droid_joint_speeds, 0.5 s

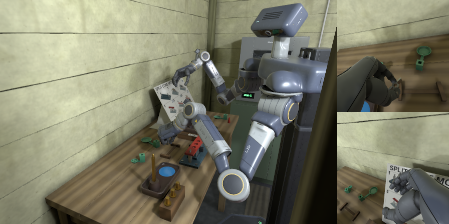R joints 68 62 -31 100 88 -97 37, 456 -302 281, 6 70 -71, 100 -8 0, 44, tips 15 17 124, 21 76 126, 4 77 126, -12 77 122, -27 79 109. L joints 43 47 -70 116 33 -83 61, 481 72 89, 3 -38 -92, -100 -7 -1, 4, tips 16 -34 123, 16 -60 125, 7 -45 63, -10 -43 57, -22 -42 52. Torso joints 545. Base. Camera 345 926 547, 14 -93 -34, -99 -15 -1

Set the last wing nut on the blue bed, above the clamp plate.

[0.00, 0.00, 0.00, -0.01, 0.00, 0.00, 0.00, 0.54, 0.000, 0.000, 0.000, 0.000, 0.000, 0.000, 0.000, 0.000, 0.000, 0.000, 0.000, 0.000, 0.000, 0.000, 0.000, 0.73, -0.16, -0.16, 0.47, 0.58, -0.05, -0.71, 1.00, 0.000, -0.002, -0.001, 0.000, 0.002, -0.001, 0.000, 0.000, 0.000, 0.000, 0.000, 0.000, -0.001, -0.001, -0.002, 0.001, 0.002, 0.001, -0.002]
